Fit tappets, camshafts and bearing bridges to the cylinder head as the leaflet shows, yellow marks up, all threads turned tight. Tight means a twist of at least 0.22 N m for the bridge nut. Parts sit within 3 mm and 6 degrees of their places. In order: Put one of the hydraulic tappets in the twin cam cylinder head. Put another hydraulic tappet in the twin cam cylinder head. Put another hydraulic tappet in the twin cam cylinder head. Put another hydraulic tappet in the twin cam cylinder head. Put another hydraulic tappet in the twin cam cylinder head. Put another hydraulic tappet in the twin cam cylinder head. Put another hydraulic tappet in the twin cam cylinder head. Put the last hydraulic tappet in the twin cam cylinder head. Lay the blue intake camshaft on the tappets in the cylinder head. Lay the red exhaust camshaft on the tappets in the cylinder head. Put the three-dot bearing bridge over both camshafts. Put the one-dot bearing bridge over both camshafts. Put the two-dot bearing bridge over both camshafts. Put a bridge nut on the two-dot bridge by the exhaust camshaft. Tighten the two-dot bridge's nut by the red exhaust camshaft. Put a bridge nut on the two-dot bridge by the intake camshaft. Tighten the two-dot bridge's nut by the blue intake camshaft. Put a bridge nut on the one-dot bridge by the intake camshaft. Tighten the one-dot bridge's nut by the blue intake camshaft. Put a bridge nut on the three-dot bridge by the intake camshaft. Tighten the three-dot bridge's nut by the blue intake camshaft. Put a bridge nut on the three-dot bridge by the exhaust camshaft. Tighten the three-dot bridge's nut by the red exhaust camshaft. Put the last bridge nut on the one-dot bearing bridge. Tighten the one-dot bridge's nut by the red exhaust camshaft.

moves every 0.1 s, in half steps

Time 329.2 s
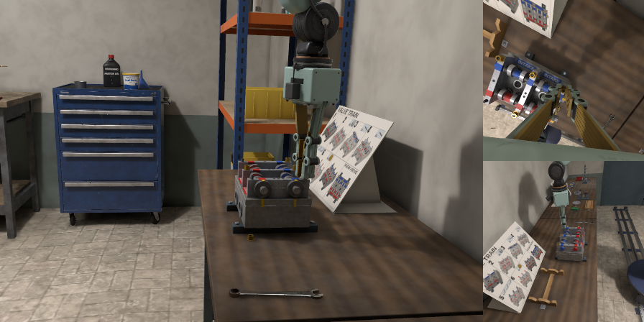C514 R543568509500600500537500407012e467395491

R500502500500580500500
R500502500500580500500
R500502500500582500500
R500502500500582500500
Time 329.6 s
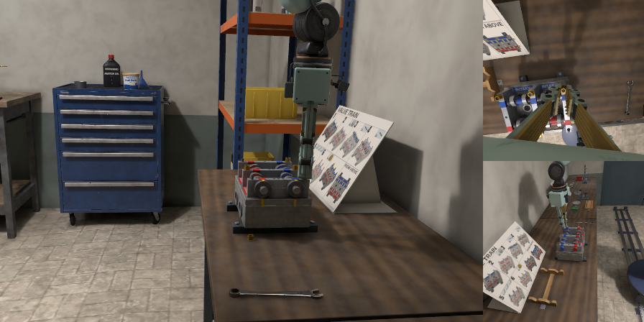C514 R544568509500600500486500401012e467395491

R500502500500582500500
R499502502500582500500
R499502502500580500500
R499502502500580500500
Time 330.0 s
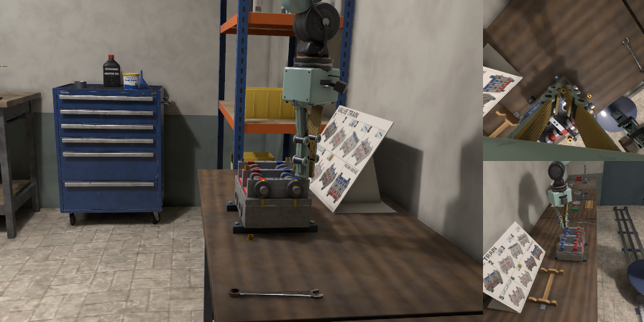C514 R543568509500600500427500432012e467395491

R500502500500582500500
R500502500500580500500
R499504502500566500500
R499508502500550500500
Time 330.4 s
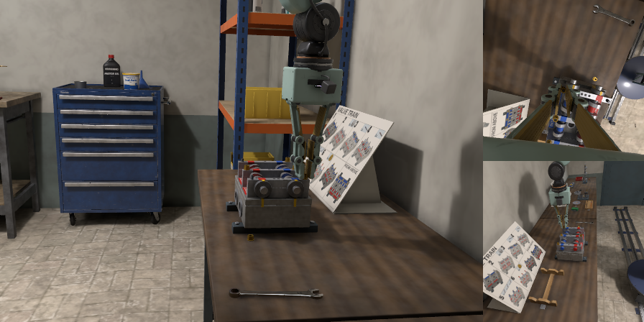C514 R543568509500600500403500476012e467395491

R499512502500540500500
R500516500500538500500
R500520500500536500500
R499524502500536500500
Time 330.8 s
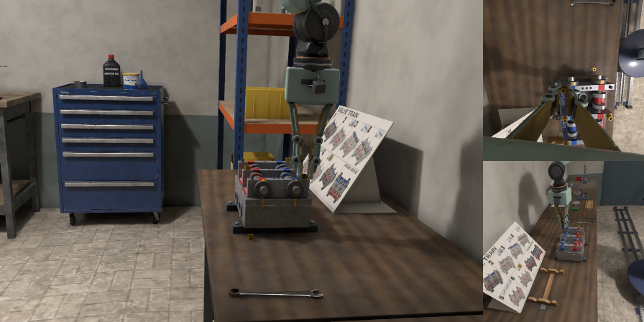C514 R543568509500600500400500507012e467395491

R499524502500538500500
R500520500500538500500
R500520500500538500500
R500520500500540500500
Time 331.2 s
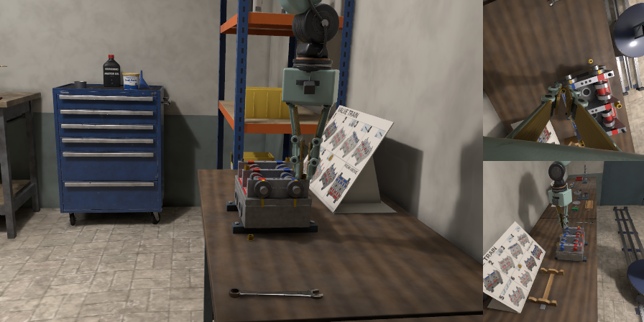C514 R543568509500600500407500537012e467396491

R500520500500540500500
R500520500500540500500
R500520500500540500500
R500520500500542500500
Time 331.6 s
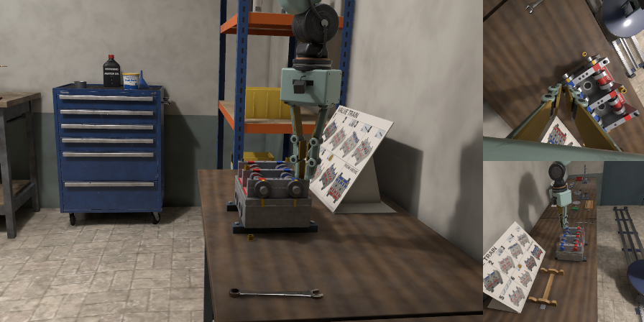C514 R543568509500600500421500561013e467396491

R500520500500540500500
R500520500500540500500
R500520500500528500500
hold
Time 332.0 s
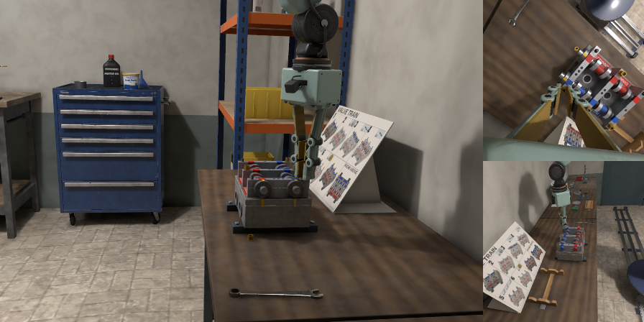C514 R543568509500600500439500580014e467396491

hold
R500510500
R500502500499500502510
R500500500499500502509
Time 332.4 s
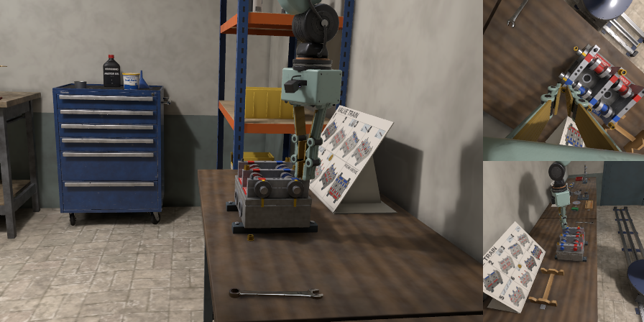C514 R543568509500600500440500580015e467396491

R500500500500500500500
hold
hold
hold
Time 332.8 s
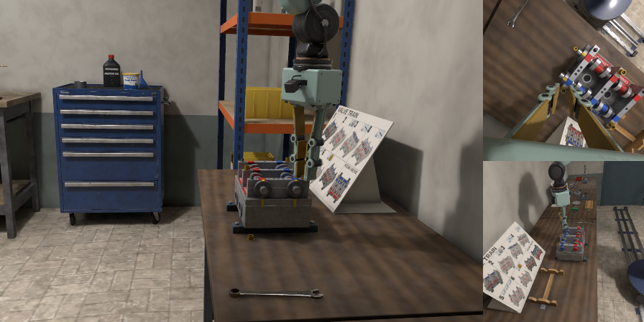C514 R544568509500600500440500580023e467395491

R498490499
R498476499500498500500
R496458499500490500500
R494450498500478500500
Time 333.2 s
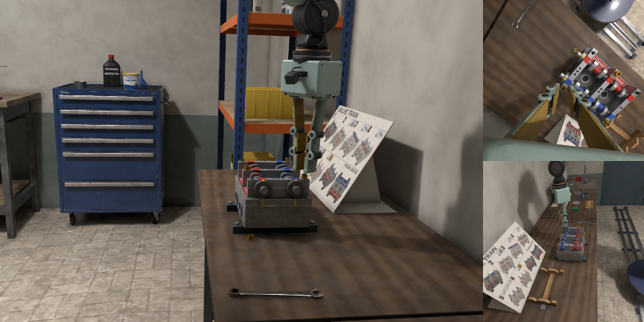C514 R543562509500600500436500577023e465392490

R487460493500462500500
R483476490499448502511
R478494489499436502500
R477498488499428502500
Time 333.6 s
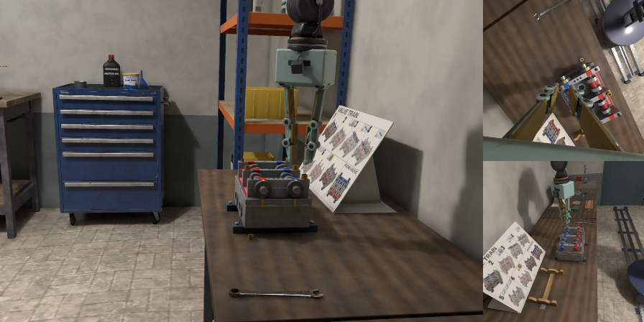C514 R539558507501600500411501545034e461387489

R475500487499426502500
R477500488500426503500
R475500487500426503500
R475500487500426500500
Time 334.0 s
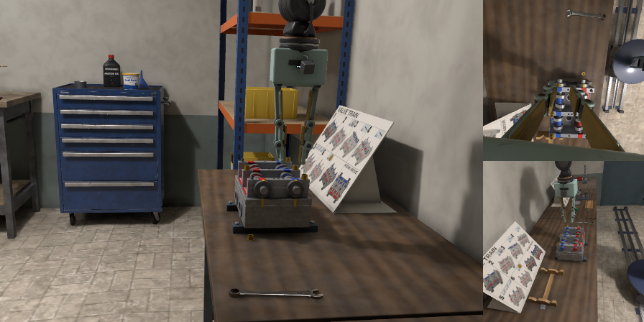C514 R534557504500600500400500499034e459384487

R475500487500426500500
R475500487500426500500
R475500487499426502500
R475500487499426502500
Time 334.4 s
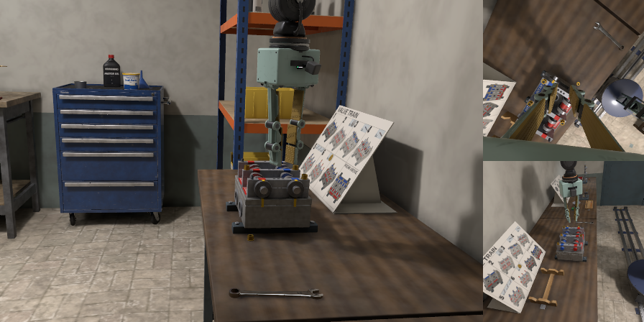C514 R528558501501600500419501441034e456381486

R475500487499426502500
R475500487499424502500
R475500487499424502500
R477500488499426502500
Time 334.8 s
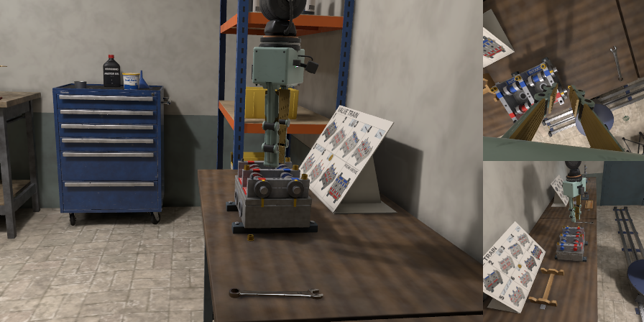C514 R523557499501600500463500407034e454378484

R477500488499426502500
R475500490499426502500
R475500487499426502500
R475500487500426500500
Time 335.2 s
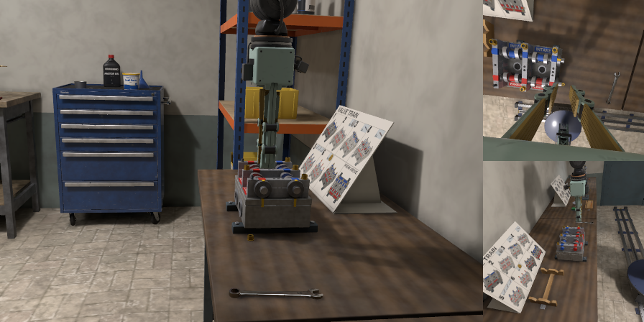C514 R518558496501600500518500402034e452376483

R475502487500426500500
R472506487499426502500
R477524488499426502500
R478544486499430502500
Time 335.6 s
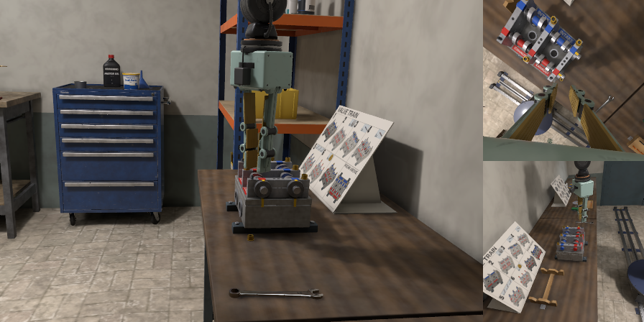C514 R513561493501600500566499425034e451375482

R481570489499440502500
R484588491499450502500
R489598495500464500500
R494594495500478500500
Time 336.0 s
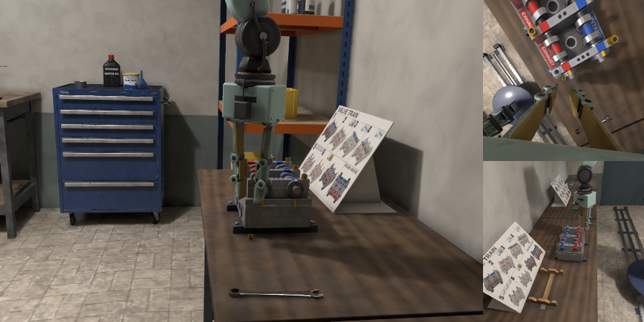C514 R510579492500600500587500451034e461385483

R497584498
R498570499501498498500
R498552499
R500536500
